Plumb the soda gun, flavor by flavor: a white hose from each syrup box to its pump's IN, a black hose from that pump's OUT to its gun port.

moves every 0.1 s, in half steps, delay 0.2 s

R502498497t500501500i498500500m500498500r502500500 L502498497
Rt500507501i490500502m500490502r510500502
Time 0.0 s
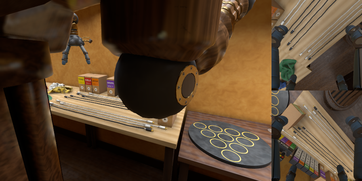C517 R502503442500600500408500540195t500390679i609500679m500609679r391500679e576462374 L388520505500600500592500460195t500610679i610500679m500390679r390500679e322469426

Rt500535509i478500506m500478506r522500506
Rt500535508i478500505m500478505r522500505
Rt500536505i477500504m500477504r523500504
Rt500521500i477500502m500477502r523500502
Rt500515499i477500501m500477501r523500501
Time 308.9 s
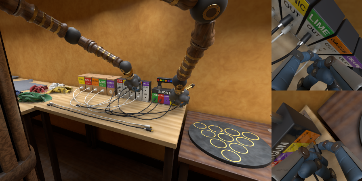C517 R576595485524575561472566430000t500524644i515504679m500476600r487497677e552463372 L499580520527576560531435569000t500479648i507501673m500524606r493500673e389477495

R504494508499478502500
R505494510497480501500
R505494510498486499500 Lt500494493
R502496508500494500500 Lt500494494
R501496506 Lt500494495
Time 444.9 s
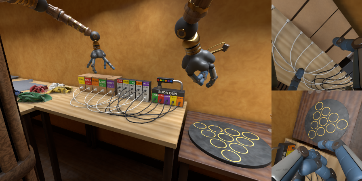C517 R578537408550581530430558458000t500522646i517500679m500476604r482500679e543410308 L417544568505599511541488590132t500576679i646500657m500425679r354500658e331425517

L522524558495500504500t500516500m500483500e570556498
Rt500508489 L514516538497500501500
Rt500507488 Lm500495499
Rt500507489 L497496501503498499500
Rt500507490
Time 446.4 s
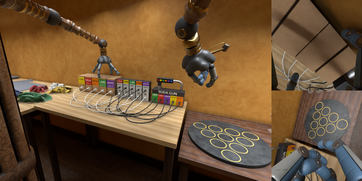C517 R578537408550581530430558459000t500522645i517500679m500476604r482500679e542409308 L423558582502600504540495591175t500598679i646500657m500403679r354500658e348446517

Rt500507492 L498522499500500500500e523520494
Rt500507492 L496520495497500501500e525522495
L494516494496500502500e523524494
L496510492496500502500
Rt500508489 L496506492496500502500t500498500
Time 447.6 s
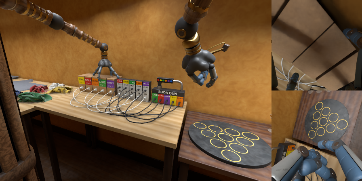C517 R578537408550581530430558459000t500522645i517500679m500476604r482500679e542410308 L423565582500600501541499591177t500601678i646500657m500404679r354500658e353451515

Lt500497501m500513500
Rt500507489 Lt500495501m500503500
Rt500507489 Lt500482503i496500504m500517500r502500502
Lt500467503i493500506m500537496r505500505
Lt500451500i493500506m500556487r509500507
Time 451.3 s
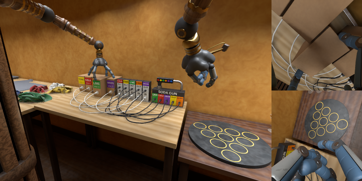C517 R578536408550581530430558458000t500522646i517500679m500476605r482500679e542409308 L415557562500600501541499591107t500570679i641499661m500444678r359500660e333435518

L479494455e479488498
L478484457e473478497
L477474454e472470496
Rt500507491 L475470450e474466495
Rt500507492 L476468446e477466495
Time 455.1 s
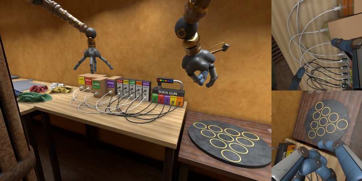C517 R578537408550581530430558459000t500522645i517500679m500476604r482500679e543410308 L411541533500600499477501597111t500566679i646500658m500435679r354500657e325414516

Rt500507491 L503518562500448500500e524528506
Rt500507492 L503520557501450498500e527526506
Rt500507492 L504522553503450499500
L503524550502448501500
L504526548500448500500
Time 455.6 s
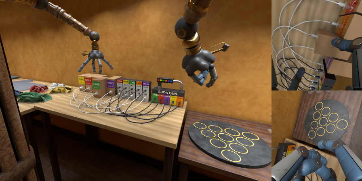C517 R578537408550581530430558459000t500522646i517500679m500475604r482500679e543410308 L413546551500600499434501575111t500566679i646500658m500435679r354500657e330421517

Rt500507489 L506528549501448498500e536536504
L506524542503458499500
Rt500507489 L503510521503478499500
hold
Rt500507491
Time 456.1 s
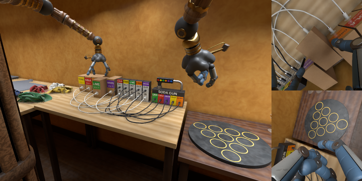C517 R578537408550581530430558459000t500522645i517500679m500476604r482500679e542410308 L415553563500600499408500539111t500566679i646500658m500435679r354500657e337429518

Rt500507492
Rt500507492
L497502501
Rt500507491 L498518499
Rt500507489 L500538500
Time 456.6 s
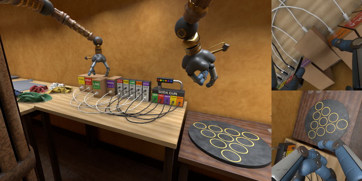C517 R578536408550581530430558459000t500522646i517500679m500476604r482500679e542410308 L415553563501600500408500539111t500566679i646500658m500435679r354500657e336429518

L500546500
Re504502505 L499542497e504554501
L497536498
Rt500507491 L497534498
Rt500507492 L498530499
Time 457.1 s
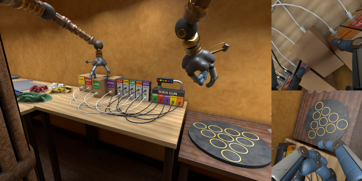C517 R578537408550581530430558459000t500522644i517500679m500476604r482500679e542410308 L415563563500600500408500539111t500566679i646500658m500435679r354500657e337439518

Rt500507492 L498530499
Rt500507492 L497520498
L496506499
Rt500507489
hold
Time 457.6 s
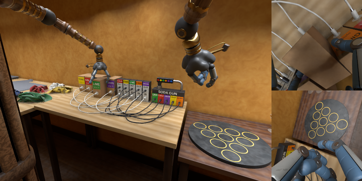C517 R578537408550581530430558459000t500522646i517500679m500476604r482500679e542410308 L415570563500600500408500539111t500566679i646500658m500435679r354500657e338444518

Rt500507489 L498498499t500498499m500502500
Lt500492499m500507500
Rt500507491 Lt500488500m500512500
Rt500507492 Lt500488500m500512500
Rt500507492 Lt500489500m500512500
Rt500507492 Lt500488500m500512500
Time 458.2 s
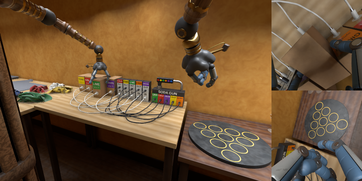C517 R578537408550581530430558459000t500522645i517500679m500475604r482500679e543410308 L415570564500600500408500539095t500557679i646500658m500442679r354500657e338444518

Lt500499500m500512500
Rt500507489 Lt500490496i498500502m500515495r501500501
Lt500475489i494500505m500535484r503500503
Lt500461481i492500506m500550471r506500505
Li492500506r508500506
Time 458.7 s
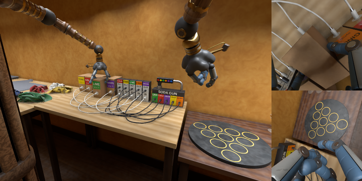C517 R578537408550581530430558459000t500522645i517500679m500476604r482500679e542410308 L416570563501600500408501539079t500551679i645500658m500452679r355500658e339444518

Rt500507491 Lt500461481i492500506m500551471r508500506
Rt500507492 Lt500461482i492500505r508500506
Rt500507492 Li492500505r508500505
Rt500507492 Li492500505r508500505
Lt500462482i492500505r508500505
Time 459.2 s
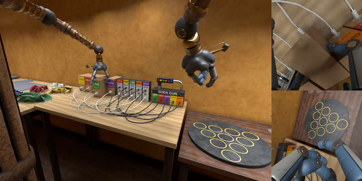C517 R578536408550581530430558459000t500522646i517500679m500475604r482500679e542410308 L415570564501600500408501539077t500549678i632500668m500452678r365500666e338444518

Rt500507489 Li492500504r506500504
Li492500504r506500504
L497494498i493500504r506500504
Lr507500504
Rt500507491 Li496500503r507500504
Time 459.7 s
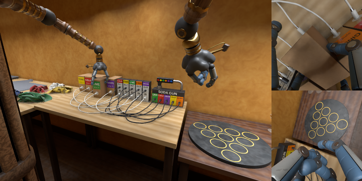C517 R578537408550581530430558459000t500522644i517500679m500476604r482500679e542410308 L415570564501600500408501539077t500549678i621500674m500452678r376500672e338444518

Rt500507492
Rt500507492
Rt500507492 Li509500494r490500493
Lr489500493
Rt500507489 Li511500493r488500492
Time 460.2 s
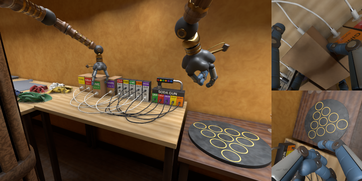C517 R578537408550581530430558459000t500522646i517500679m500476604r482500679e542410308 L415570564501600500408501539077t500549678i616500677m500452678r383500677e338444518

Li513500491r486500490
Li513500490r487500490
Li512500491
Rt500507491
Rt500507492
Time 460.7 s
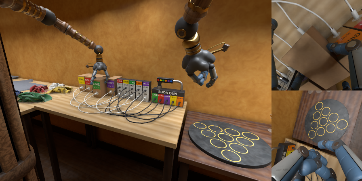C517 R578537408550581530430558459000t500522644i517500679m500476604r482500679e542410308 L415570564501600500408501539077t500549678i634500665m500452679r363500663e338444518

Rt500507492
Rt500507492
hold
Rt500507489
hold
L498492496
L497484493
Rt500507491 L496478488500502500500
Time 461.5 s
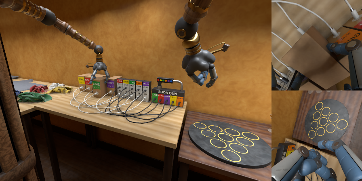C517 R578537408550581530430558459000t500522644i517500679m500476604r482500679e542410308 L415570564501600500408501539077t500549678i640500661m500452679r361500661e338444518

Rt500507492 L493474478
Rt500507492 L488470468e487472501
Rt500507492 L483470460e489466502
L482472457e483472501
Rt500507489 L480460458500502500500e476472501
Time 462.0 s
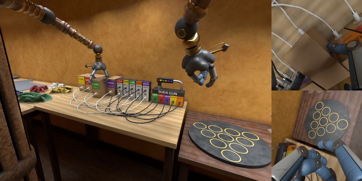C517 R578536408550581530430558458000t500522646i517500679m500476604r482500679e542409307 L413569559501600500408501540077t500549678i640500661m499451679r361500661e335439518

L480462461e477472499
Re507506512 L482470462e487484498
L480480458e479486498
Rt500507491 L481478456e472496499
Rt500507492e506500509 L481478464e472516499
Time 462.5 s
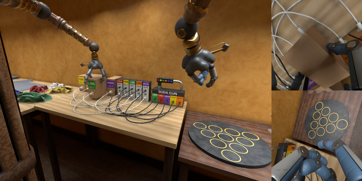C517 R578537408550581530430558459000t500522644i517500679m500476604r482500679e542410307 L409566548500600500409500540077t500548678i640500661m500451679r361500661e328433518

Rt500507492e505504510 L490480479e487516498
Rt500507492 Le500498500
hold
Rt500507489 L498482499
hold
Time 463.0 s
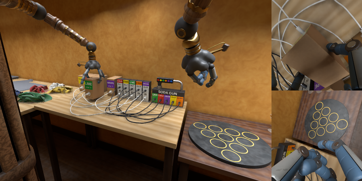C517 R578536408550581530430558459000t500522646i517500679m500476604r482500679e542410308 L406565542500600500409500540077t500548678i640500661m501451679r361500661e323434517

hold
hold
Rt500507491
Rt500507492 L498474496
Rt500507492 L498456492
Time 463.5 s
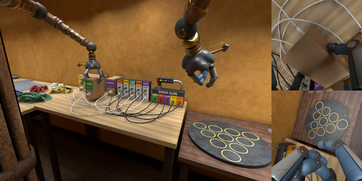C517 R578537408550581530430558458000t500522644i517500679m500475604r482500679e542410307 L406565542500600500409500540077t500548678i640500661m500451679r361500661e323434517

Rt500507492 L498440484
L498434482
Rt500507489 L500436481e503472499
L505440477e510470499
L511444472e513470499
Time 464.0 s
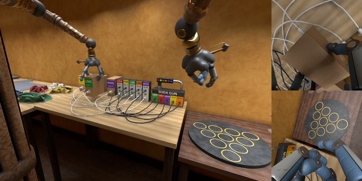C517 R578537408550581530430558458000t500522646i517500679m500476604r482500679e542410307 L407556539500600500409500540077t500548678i640500661m500451679r361500661e321428517

L517446466e517474499
Rt500507491 L526450460e522478500
Rt500507492 L533458453e531484501
Rt500507492 L538466449e539490502
Rt500507492 L538468449e542490501
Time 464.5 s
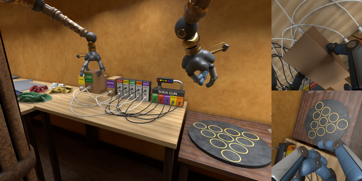C517 R578537408550581530430558458000t500522645i517500679m500475604r482500679e542410308 L412546531500600500409500540077t500548678i640500661m500451679r361500661e324421516

L539470451e545492501
Rt500507489 L541474453e545498501
L543474452e550498500
L544474455e549498499
L546476456e552502498
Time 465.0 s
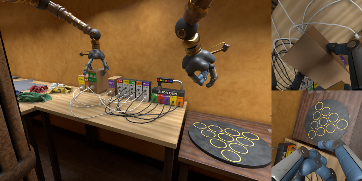C517 R578537408550581530430558458000t500522645i517500679m500476604r482500679e542410308 L424543518500600500409500540077t500548678i640500661m500451679r361500661e335419517

Rt500507491 L547478457e554504497
Rt500507492 L551480459e557508497
Rt500507492 L551482462e555510496
Rt500507492 L551482462e555506493
L549480462e556506491
